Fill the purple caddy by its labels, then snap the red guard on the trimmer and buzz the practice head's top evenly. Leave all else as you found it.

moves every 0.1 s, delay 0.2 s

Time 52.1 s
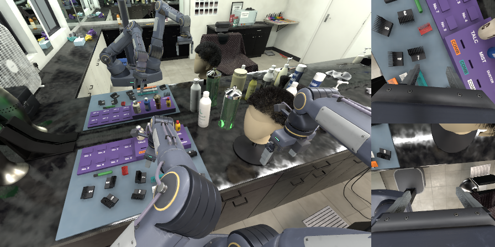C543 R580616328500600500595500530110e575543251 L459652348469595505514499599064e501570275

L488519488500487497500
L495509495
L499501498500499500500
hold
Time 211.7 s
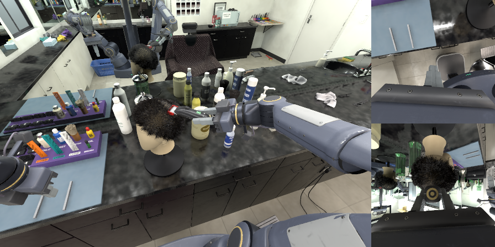C543 R509590353416539536464509407035e566539259 L411611294499598518600500504000e396558207

R490488504498500495500
R489488504498500494500
R488489504498500494500
R487489505498500494500
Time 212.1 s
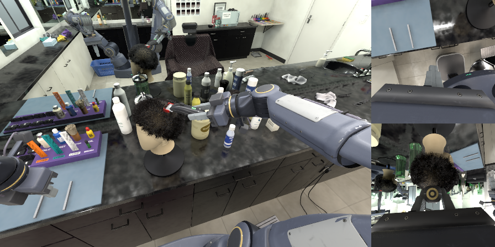C543 R505586355419546535464509407035e566539259 L411611294499598518600500504000e396558208

R487490505497500494500
R487491504497500493500
R487491504497500492500
R487491504497500492500
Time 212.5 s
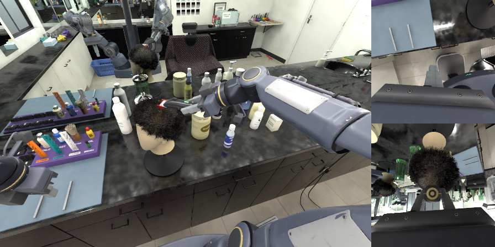C543 R499582357424556533465508407035e568539263 L411611294499598518600500504000e396558208

R486492505497500492500
R484494506497500493500
R482494506496500492500
R482495507496500491500
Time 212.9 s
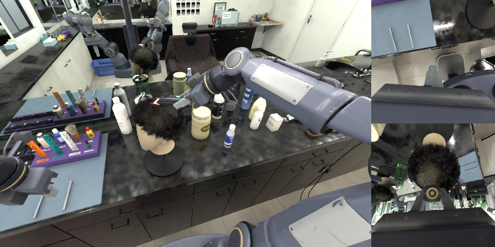C543 R493579359432567530467508406035e571540272 L411611294499598518600500504000e396558207

R482495508496500490500
R481496507496500489500
R482497507496500489500
R483498506496500489500
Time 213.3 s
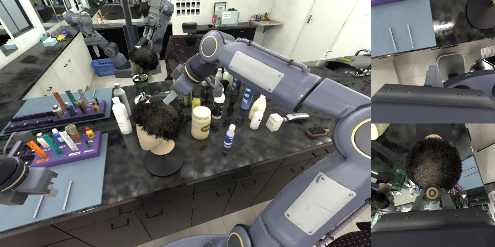C543 R485577363443578525468507405035e571544289 L411611294499598518600500504000e396558207

R484498506496500489500
R485499505496500488500
R485500505495500488500
R485500506495500487500
